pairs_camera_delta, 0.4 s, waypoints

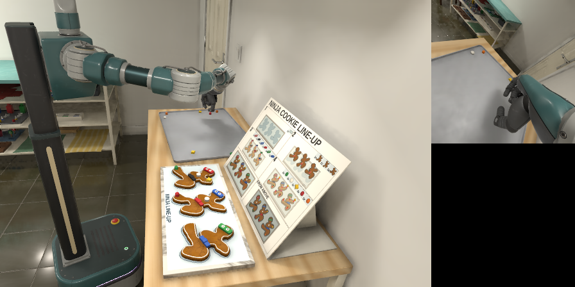R -37 -157 1332, -7 89 46, -49 -43 76, 14, tips 18 26 107, 17 67 108, 6 44 74, -10 40 66, -22 39 60. Base. Camera 554, 5 -88 -46

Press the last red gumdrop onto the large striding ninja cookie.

position x=+11 y=-29 z=+92 rotation rx=+0.2 ry=+0.7 rz=-0.3 grip=-1 thumb thumb_x=+0 thumb_y=+0 thumb_z=+0 index index_x=+1 index_y=+0 index_z=+0 middle middle_x=+0 middle_y=+0 middle_z=+0 ring ring_x=+0 ring_y=+0 ring_z=+0 little little_x=+0 little_y=+1 little_z=-1 | base forward=+0 left=+0 turn_left=+0.0
